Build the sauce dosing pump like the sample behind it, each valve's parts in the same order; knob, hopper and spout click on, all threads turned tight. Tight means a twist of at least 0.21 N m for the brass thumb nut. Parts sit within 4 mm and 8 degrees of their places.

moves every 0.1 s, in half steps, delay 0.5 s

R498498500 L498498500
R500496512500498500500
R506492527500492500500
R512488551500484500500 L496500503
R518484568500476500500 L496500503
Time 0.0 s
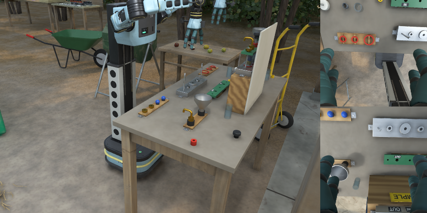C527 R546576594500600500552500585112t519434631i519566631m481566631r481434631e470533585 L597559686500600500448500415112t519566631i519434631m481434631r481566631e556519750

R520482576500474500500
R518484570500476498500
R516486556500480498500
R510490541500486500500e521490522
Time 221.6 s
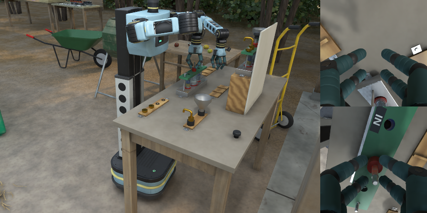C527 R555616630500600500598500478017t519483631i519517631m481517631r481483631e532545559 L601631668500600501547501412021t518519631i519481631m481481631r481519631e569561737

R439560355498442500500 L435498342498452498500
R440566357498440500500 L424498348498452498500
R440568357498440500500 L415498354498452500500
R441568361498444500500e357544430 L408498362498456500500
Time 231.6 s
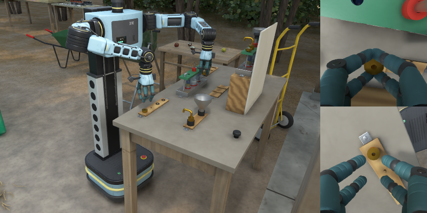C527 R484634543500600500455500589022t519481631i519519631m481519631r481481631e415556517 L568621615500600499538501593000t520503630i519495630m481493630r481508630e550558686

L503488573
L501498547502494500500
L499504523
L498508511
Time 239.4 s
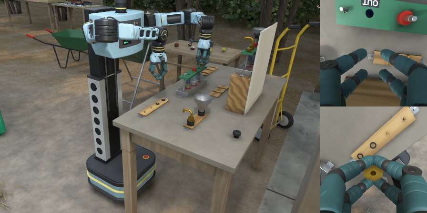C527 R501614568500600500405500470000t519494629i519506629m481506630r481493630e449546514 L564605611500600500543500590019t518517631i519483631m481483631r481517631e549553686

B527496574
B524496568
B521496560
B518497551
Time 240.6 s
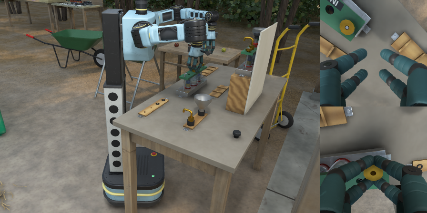C527 R552614600500600500436500423000t519494629i519506629m481506630r481493630e537546526 L582605671500600500487500599019t518517631i519483631m481483631r481517631e528553726

hold
hold
hold
R476496505500490500500 L489506484
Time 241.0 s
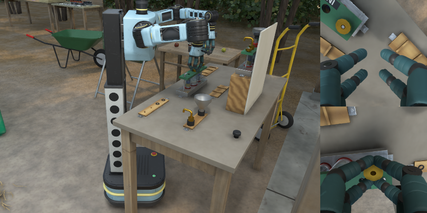C527 R552614601500600500437500423000t519494629i519506629m481506630r481493630e538546527 L581605672500600500486500599019t518517631i519483631m481483631r481517631e527553726

R457494509500478500500 L479514466
R438492515500464500500 L466526446
R432492516500458500500 L458530435
R442496514500464500500 L458532433
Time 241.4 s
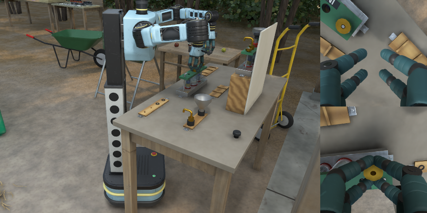C527 R553614601500600500437500423000t519494629i519506629m481506630r481493630e538546527 L582605672499600500486500599019t518517631i519483631m481483631r481517631e528553726

R459504508500478500500 L461528441500502500500
R478508504500490500500 L473524457
R490508502 L484520473
L491516488
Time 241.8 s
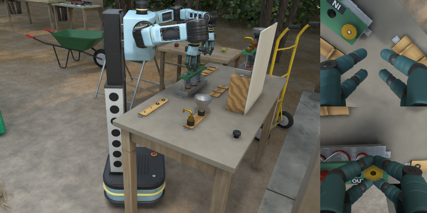C527 R547613603500600500445500416000t519494629i519506629m481506630r481493630e539546528 L579607667500600500486500599019t518517631i519483631m481483631r481517631e529554725

L495510495
L496506499
hold
L498500500
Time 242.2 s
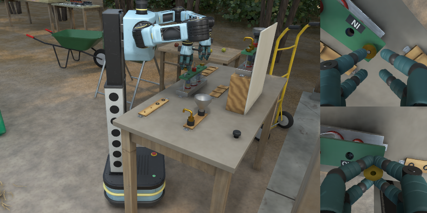C527 R539613605501600500460500408000t519494629i519506629m481506630r481493630e540546530 L572612657500600501487499599019t518517631i519483631m481483631r481517631e532555721

hold
hold
R500508498
R502516498
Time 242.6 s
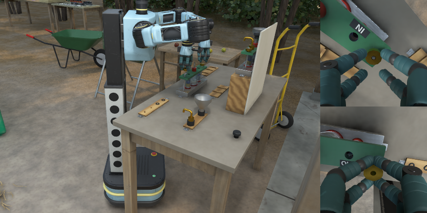C527 R539614605500600500460500408000t519494629i519506629m481506630r481493630e540546530 L572615655500600500487500599019t518517631i519483631m481483631r481517631e533556721

R502520498e502506498
R500518498e501500504
R498514500e502502500
R498514500e503504504
R498516500
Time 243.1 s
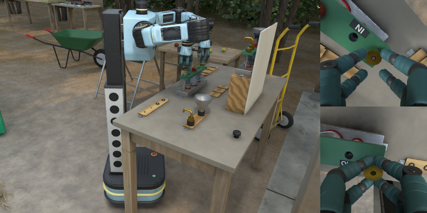C527 R539614605500600500460500408000t519494629i519506629m481506630r481493630e540546530 L572615655500600500487500599019t518517631i519483631m481483631r481517631e533556721

R498520500
R498522498
R498520498
hold
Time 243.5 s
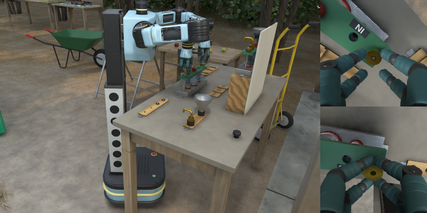C527 R539618604500600500460500408000t519495629i519506629m481506630r481493630e540547530 L572615655500600500487500599019t518517631i519483631m481483631r481517631e533556721

R498512500
hold
hold
Rt500506498i500489495m500492497r500508496 L498512500
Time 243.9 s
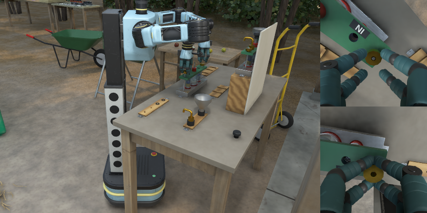C527 R539619605501600500460500408000t519495629i519505629m481503628r481496628e540548530 L571615655500600500487500599019t518517631i519483631m481483631r481517631e533556721

L500526500
Rt499506497m500492496 L500532500
Rt499507497i500488495m500491496r500509496 L498530500t500495500i500506500m500504500r500494500
Ri500488494 L498520500
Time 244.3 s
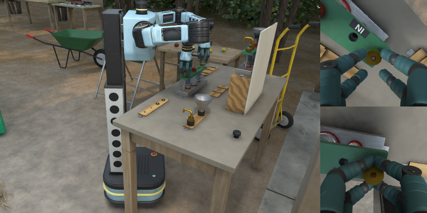C527 R539621604500600500460500408000t519495629i519505629m481502627r481498628e541549530 L572615655500600500487500599019t518517631i519483631m481483631r481517631e533556721

L498510500t500495500m500504500r500494500
L498504500t500495500i500501500m500504500r500494500
R498500500500506500500 L498502500500508498500t500495500m500504500r500494500
R498500500502542500500 L498500500500546500500t500495500m500504500r500494499
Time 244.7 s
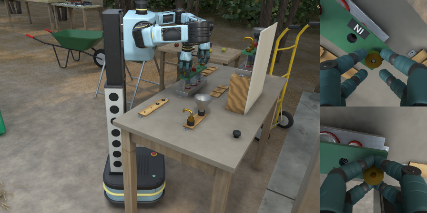C527 R539621604500600500460500408000t519496629i519504629m481501628r481498628e541549530 L572618655500600500487500599019t518517631i519483631m481483631r481517631e533558720

R498500500502586500500t499505498i500490496m500493497r500507497 L498500500500588500500t500501500m500504500
R498500500502616500500e500498502 L500500498500620500500m500505500e499496496
R498500502500628500500t499506497i500489494m500492496r500508496 L500500498500632500500r500497500
R498500502500630500500t499507497i500488494m500491495r500509495 L498500500500634500500t500499500i500502499r500499500
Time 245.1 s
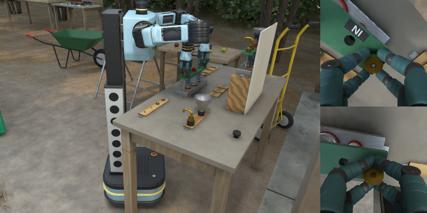C527 R539621604500600500460500408000t519496629i519504629m481501628r481498628e541549530 L572621655500600500487500599009t518512631i519487632m481487631r481511631e533559720

R500500502500630500500i500487493m500490495e501498504 L498500500500634500500t500495498i500508497m500505497r500493497
R500500502502630500500 L498500500500634500500t500491496i500514494m500511494r500487493
R498500502502630500500e499494504 L498500500500636500500t500489495i500517493m500515492r500482491
R499500504502630500500 L498498500500636500500r500483491
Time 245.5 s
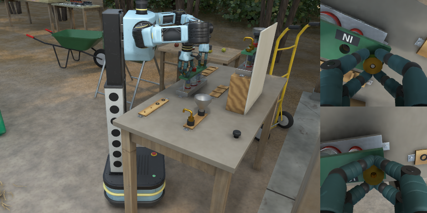C527 R539621604501600500427501431000t519496629i519504630m481502628r481499628e540549530 L572621655500600500529500596007t519510631i519486632m481491631r481507631e533559721

R501500504502630502500m500485492 L498498502500636500500e500494500
R501500504502630502500 L498498502500634500500
R503500504502630500500i500488494r500512494e500496502 L498498502500634500500
R503500504500630500500 L500498502500634500500
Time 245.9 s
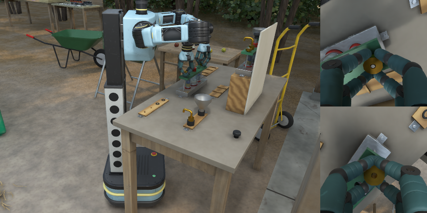C527 R539621604501600500400501503000t519498629i519504629m481506631r481498629e541548530 L572621655500600500590500544001t519508630i519490630m481493630r481506631e533559721

R503500504500630500500e501492504 L500498502500636500500
R505500503500630500500 L500498502500636500500
R504500501500632500500 L500498502500636500500
R504500501502632500500e498494500 L500498502500634500500
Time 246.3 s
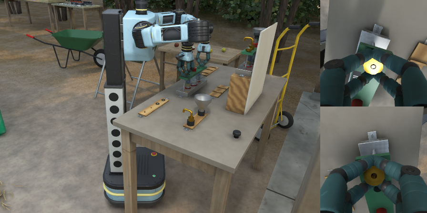C527 R539621604500600500431500573000t519497629i519504629m481507631r481497629e540548530 L572621655500600500593500464000t519504629i519493630m481494630r481505631e533559720

R504500499502632498500 L500498502500634500500
R504498499500630498500 L500498500500634500500e498496502
R504498497500630500500 L500498500500636500500
R504498497500630500500 L500498500500636500500
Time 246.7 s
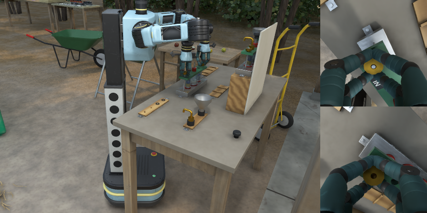C527 R538622605500600500503500600000t519497629i519503629m481507631r481496629e541547531 L571622655500600500537500407000t520504629i519493629m481494630r481506631e533559720

R502500498502630500500e498492498 L500498500500636500500
R501500496500630500500 L500498500500634500500
R499500496500630500500 L500498500500634500500
R499500496500630500500e498492502 L500498500500634500500e498496500
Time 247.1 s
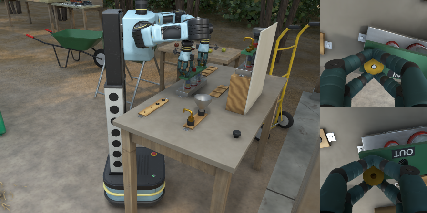C527 R538622605500600500574500568000t519497629i519503629m481507631r481496629e541546532 L572622655500600500457500409000t520504629i519494629m481494630r481506631e533559720

R500500498500630498500 L500498500500636500500
R500500498500630498500t500503498i500494497m500490494r500507496 L498498500500636500500t499498499i500507496m500509495r500489494
R500500498500616500500t500495500i500504500m500500498r500497500 L498498500500620500500t499506501i500498500m500499499r500500498
R498500498500540500500t500489502i500512502m500507500r500490502e500498500 L500498500500542500500t499511503i500492502m500492501r500508500
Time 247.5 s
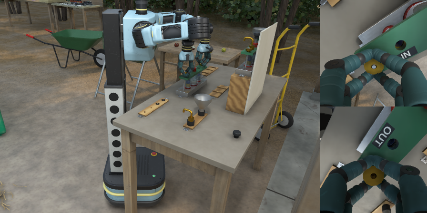C527 R539622605500600500600500496000t519497629i519503629m481507631r481496629e540545532 L572622655500600500405500470000t520504629i519494629m481494630r481506631e533559720

R498498498500454500500t499488502i500513502m500508500r500489502 L500498500500454500500t499511502i500492501m500491501r500509500
R498498500500390500500i500512503m500507501r500490502 L498498500500392500500t499509502i500492502m500490502r500509501
R498500500500368500500i500505501r500495501e500506498 L498500500500370500500t499506501i500495501m500495501e502498502
R498500500500364500500t500499500i500501500r500499500 L498500500500364500500t500501500i500499500m500499500r500501500
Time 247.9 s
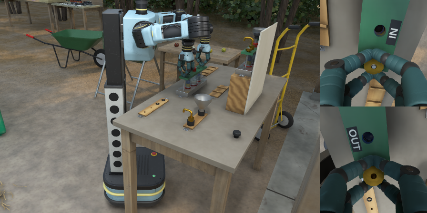C527 R539622605500600500567500426000t519496629i519503629m481507631r481496629e540544532 L572622655500600500413500550000t520504629i519493629m481494630r481506631e533559720

R498498498500364500500t500501500 L498498500500362498500t500499500
R498498498500364500500e500506500 L496498501500362498500t500498500
R498500498500364500500 L496498499500364500500
R498500500500364500500 L498500498500364500500
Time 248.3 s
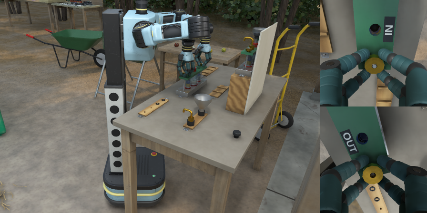C527 R539622605500600500571500430013t518485631i519514631m481514631r481486631e540544532 L572622655500600500411500546013t519515631i519486631m481486631r481514631e533559720

R498500500500362500500e502504500 L498500498500364500500e502496498
R498500500500362498500 L498500500500364500500
R498500498500362498500 L498498500500364500500
R498500498500364498500 L498498500500364500500
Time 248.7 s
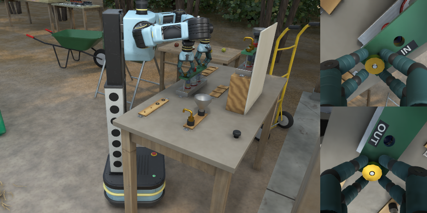C527 R539622605500600500600500505014t518485631i519515631m481515631r481484631e540545531 L572622655500600500406500465015t518516631i519485631m481485631r481516631e533559721

R498498498498364500500e500502502 L498498498500362500500
R498498500498364500500e501496504 L498498498500362500500e502496498
R498498500498364500500 L498500498500364500500
R498500500500364500500 L498498500502364500500
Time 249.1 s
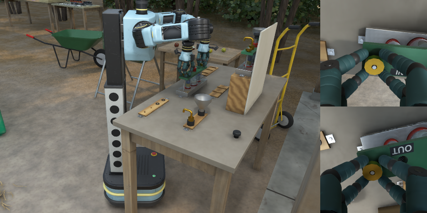C527 R539622605500600500563500577014t518485631i519515631m481515631r481484631e540546531 L572622655500600500462500407014t518515631i519485631m481485631r481516631e533559721

R498500498500364500500 L498500500502364500500
R498500498500362498500 L498498498500362500500
R498498498500362498500e500502500 L498500498500362500500
R498498500500364498500 L498498498500364500500
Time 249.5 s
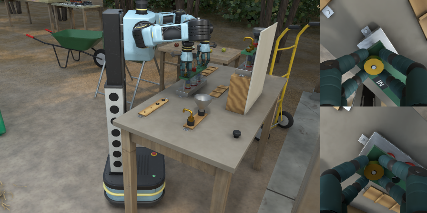C527 R539622605500600500485500599014t518485631i519515631m481515631r481484631e541547531 L572622655500600500544500410014t518515631i519485631m481485631r481516631e533559721

R498498500498364500500e502500500 L498498500500364500500e502496498
R498500500498364500500 L498498500500364500500
R498500500500364500500 L498500500500364500500
R498500498500364500500e500502498 L498500500500364500500
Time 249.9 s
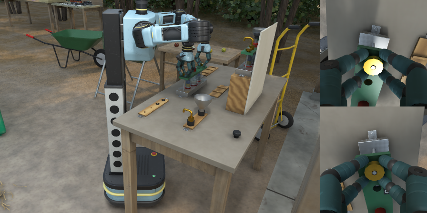C527 R539622605500600500417500556014t518485631i519515631m481515631r481484631e541548531 L572622655500600500596500472014t518515631i519485631m481485631r481516631e533559721

R498500498500362498500t500505500i500495500m500495500r500505500 L498500498500362500500t500494500i500505500m500505500r500495500
R498498498500362498500 L498498498500362500500
R498498500500378500500t500505500m500499500r500505500 L498498498500378500500t500494500m500505500r500495500e501496496
R500498500500456500500t500505500i500495500m500502500r500506500e500502498 L500498500500456500500t500499499i500505500m500501500r500495500
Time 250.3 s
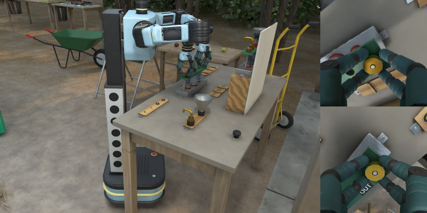C527 R539622605500600500403500476014t518485631i519515631m481515631r481484631e541549531 L572621655500600500585500552014t518515631i519485631m481485631r481516631e533559721

R500500498500544500500t500505500i500495500r500501500 L500498500500544500500i500499500r500495500
R500500498500608500500t500505500i500495500e500492500 L500498500500608500500i500499500m500499500r500495500
R500502498500632500500i500495500r500499499 L500500500500632500500t500498500i500504499m500503499r500498499
R500500498500638500500t500504498i500494497m500492497r500509497 L498500498500636500500t500494498i500511496m500509496r500493496
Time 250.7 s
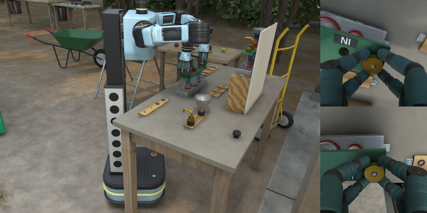C527 R539622605500600500453500412008t518489631i519512631m481513631r481487631e541549531 L572622655500600500518500598008t518512632i519488631m481487631r481513631e533559721

R498500498500638500500t500508496i500488494m500485495r500516494e500496500 L498500498500638500500t500490496i500517493m500515493r500487493
R496500499502636500500t500511494i500484491m500481492r500519492 L498500498500638500500t500490495i500517491m500516492r500486492
R496498501500636500500e500492502 L498498500500638500500i500516492
R496498501500636500500 L498498500500636498500i500515493m500513494r500487493
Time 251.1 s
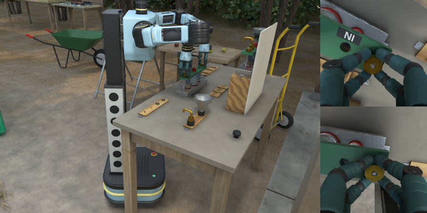C527 R539622605500600500450500413000t518493632i519508631m481514631r481489632e541550530 L572621655500600500522500598006t519510631i519488631m481489631r481508631e533558721

R496498503500638500500 L498498500500636498500
R498498502500638500500e500494502 L498498500500636498500
R498498502502638500500 L498498500500638500500
R498498502502636500500 L498496502500638500500
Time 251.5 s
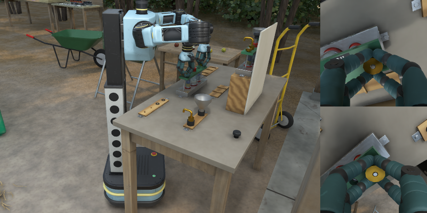C527 R539622605500600500402500479000t519494631i519506631m481512631r481492631e541549530 L572622655500600500587500549000t519506629i519492630m481493630r481506630e533559721

R500498502502636500500e498494502 L500496502500638500500e502494498
R500498502500636500500 L500498500500636498500
R500498502500630500500 L500498500500628498500
R502498502500592500500 L500498502500590500500
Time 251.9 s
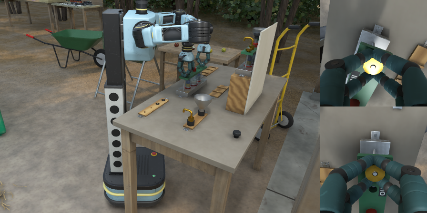C527 R539622604500600500419500558000t519495631i519506631m481511631r481493631e541548531 L572622655500600500595500469000t519504628i519493630m481493629r481505630e533560721

R502498502m500487494 L500496500500546500500
hold
hold
hold
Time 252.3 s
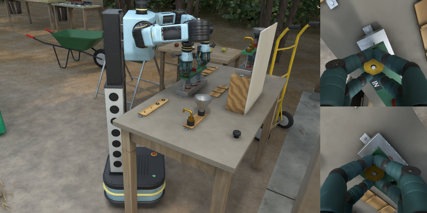C527 R539622604500600500488500599000t519495631i519506631m481509630r481496630e541547531 L572622655500600500541500409000t519504628i519494630m481494629r481506630e533559721

R502498502502546498500e499492504 L500498500500546500500
R502498502502592498500 L500498500500592500500
R502498502500626498500 L500498500500626500500
R502498502500634500500 L500498500500634500500
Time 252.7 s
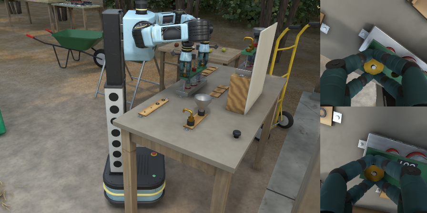C527 R539622605500600500528500596000t519495631i519506630m481508630r481495630e541547531 L572622655500600500502500400000t519504628i519494630m481495629r481506630e533559721

R502498502502636500500e498492502 L500496500500636500500e500494500
R502498500502638498500t499511495r500513494 L500496500500638500500
R502498500502638498500 L500496500500638500500
R502498500500638500500 L500498500500638500500
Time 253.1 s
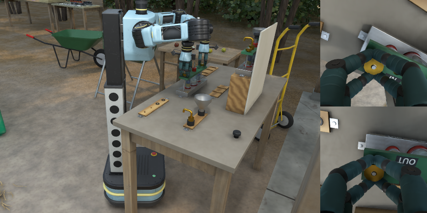C527 R539622605500600500550500587000t519495631i519506630m481508630r481495630e541547531 L572622655500600500479500402000t519504628i519494630m481495629r481506630e533559720

R502498500500636500500r500513493e499490504 L498498500500636500500
R502498500500636500500t499508496i500489495m500491496r500510495 L498498500500636500500t499495498
R502498500500636498500t500503499i500496499m500497499r500503499 L498498500500636500500t499499500i500507496m500506497r500492496e500496500
R502498500500622498500t500499500i500501500m500501500r500499500 L498498500500622500500t499506501i500498499m500497500r500502499
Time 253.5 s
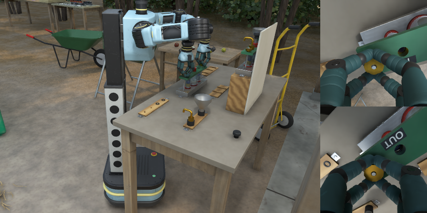C527 R539622605500600500597500523000t519494631i519506630m481508630r481495630e540546532 L572622655500600500414500449000t519504628i519494630m481495629r481506630e533559720

R502498500500546498500t500497500i500503500m500503500r500497500 L498498500500544500500t499510502i500492501m500490502r500508501
R502500500500458500500t500495500i500505500m500505500r500495500 L500498502500456500500t499510502i500491501m500490502r500509501
R502500500500392500500t499491500i500509500m500509500r500492500e500502500 L500498500500392500500t499509502i500491501m500490502r500509501
R502500500500368500500i500509500m500510501r500492500 L500498500500370500500i500493501r500505501
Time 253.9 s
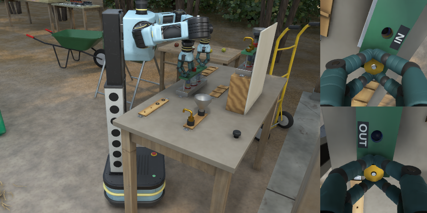C527 R539622605500600500582500443000t519494631i519506630m481508630r481495630e540545532 L572622655500600500405500530000t519504628i519494630m481495629r481506630e533560721

R500498500500362498500t499496500i500505500m500509501r500493500 L498498500500364500500t500501500i500497500m500498500r500501500
R498498500500362500500i500501500m500500501e502508498 L496498501500364500500t500499500i500501500e500496500
R498498498500364500500m500496500 L496500499500362500500t500498500m500501500r500499500
R498500498500364500500r500502500 L498500498500364500500
